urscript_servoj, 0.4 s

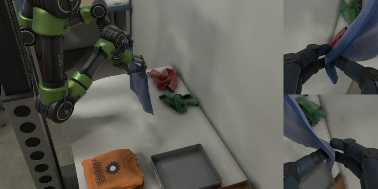R joints -38 -19 133 2 -101 42, 399 -44 347, 77 7 -64, 64 -18 75, 0, tips 0 -8 141, 12 7 144, -12 8 144. L joints -10 -27 139 8 -100 17, 399 156 348, 77 -8 -64, -64 -18 -75, 0, tips 0 4 140, 12 -6 144, -12 -6 144. Torso joints 837. Base. Camera 61 -1103 1152, 23 72 -65, 95 -30 0
servoj([-0.6557, -0.3230, 2.3299, 0.0273, -1.7602, 0.7382]) # right
rq_move(255) # right
set_thumb([0.000, -0.008, 0.141]) # right
set_index([0.012, 0.007, 0.144]) # right
set_middle([-0.012, 0.008, 0.144]) # right
servoj([-0.1809, -0.4694, 2.4304, 0.1426, -1.7496, 0.2954]) # left
rq_move(255) # left
set_thumb([0.000, 0.004, 0.140]) # left
set_index([0.012, -0.006, 0.144]) # left
set_middle([-0.012, -0.006, 0.144]) # left
set_torso([0.837])
set_base([0.000, 0.000, 0.0000])

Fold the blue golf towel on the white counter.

servoj([-0.6559, -0.3229, 2.3302, 0.0272, -1.7611, 0.7381]) # right
set_thumb([0.000, 0.014, 0.128]) # right
set_index([0.012, -0.011, 0.135]) # right
set_middle([-0.012, -0.010, 0.135]) # right
set_thumb([0.000, -0.015, 0.128]) # left
set_index([0.012, 0.011, 0.135]) # left
set_middle([-0.012, 0.011, 0.135]) # left
